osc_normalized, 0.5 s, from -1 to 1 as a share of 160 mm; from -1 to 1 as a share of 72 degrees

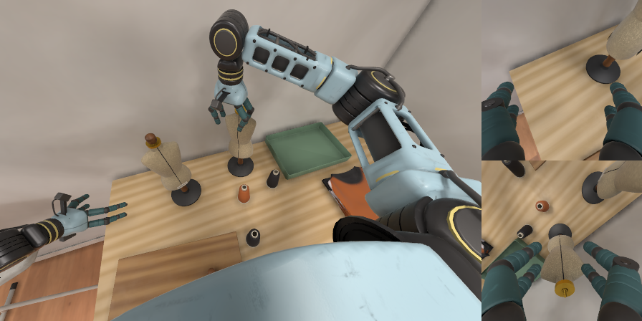R 500 -120 390, 4 2 -100, 65 75 4, 57, tips 19 -35 131, 19 38 131, -19 38 131, -19 -40 131. L 450 361 187, 61 -36 -71, -50 -86 0, 112, tips 19 73 127, 19 -73 127, -19 -73 127, -19 73 127. Base. Head -19 55. Camera 122 -22 729, 54 -18 -82, -32 -95 0

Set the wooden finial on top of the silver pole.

[-0.509, 0.335, -0.422, 0.003, -0.005, 0.000, 0.42, 0.000, 0.041, 0.001, 0.000, -0.056, 0.001, 0.000, -0.061, 0.001, 0.000, 0.068, 0.001, 0.000, 0.000, 0.000, 0.000, 0.000, 0.000, -1.00, 0.000, 0.000, 0.000, 0.000, 0.000, 0.000, 0.000, 0.000, 0.000, 0.000, 0.000, 0.000, 0.000, 0.000, 0.000, 0.000, 0.000]
